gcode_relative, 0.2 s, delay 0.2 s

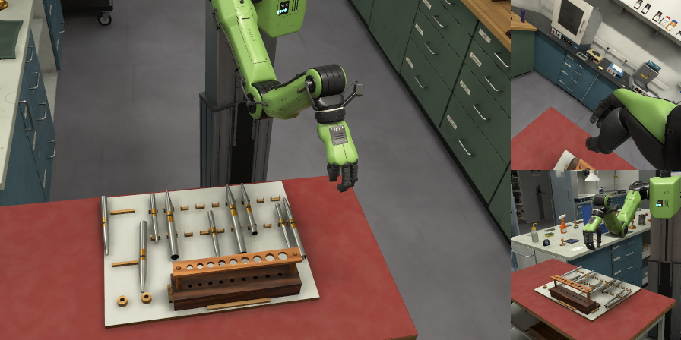R 673 -219 1296, 0 6 -100, 96 -27 -1, 26, tips 15 27 125, 24 67 125, 7 68 125, -10 40 66. Base. Camera 1318 -911 2167, -59 42 -68, 53 85 6

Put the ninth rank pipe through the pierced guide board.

G91 G1 X-14.2 Y-0.5 Z-28.7 A3.5 B2.1 C-6.6 S17.8
M100 (thumb) 0.0 2.3 -1.2
M100 (index) -0.5 -0.8 -1.0
M100 (middle) -0.5 -0.8 -1.0
M100 (ring) 0.0 0.7 -1.2
